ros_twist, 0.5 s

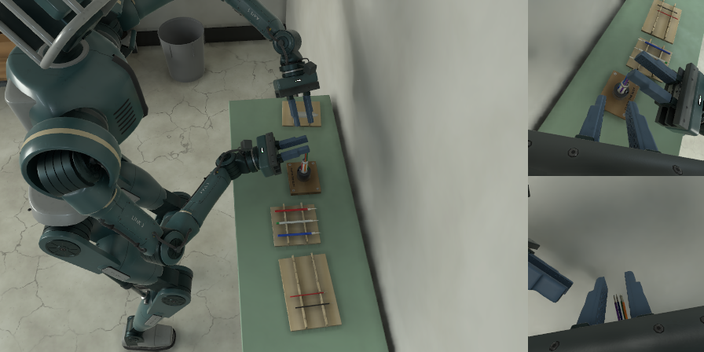R 540 13 151, 95 2 31, 2 -100 0, 25. L 548 89 162, 17 -64 -75, -97 -26 0, 28. Base. Camera 374 -865 1154, 4 61 -79, 100 -8 0

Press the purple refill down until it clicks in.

right_twist: {linear: {x: -0.003, y: -0.012, z: -0.008}, angular: {x: 0.00, y: 0.00, z: 0.00}}
right_gripper: {position: 0.025}
left_twist: {linear: {x: 0.000, y: 0.000, z: 0.000}, angular: {x: 0.00, y: 0.00, z: 0.00}}
left_gripper: {position: 0.028}
cmd_vel: {linear: {x: 0.000, y: 0.000}, angular: {z: 0.000}}
